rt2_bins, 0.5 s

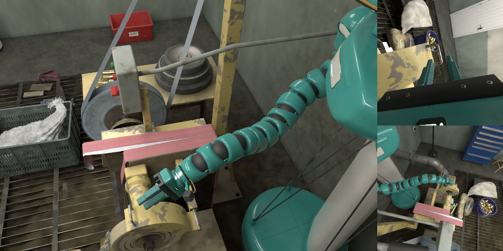R 497 584 899, 50 76 -42, 30 30 90, 29. Camera 159 936 1755, 33 -60 -73, -87 -50 2

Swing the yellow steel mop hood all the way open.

0 146 156 112 128 128 128 188
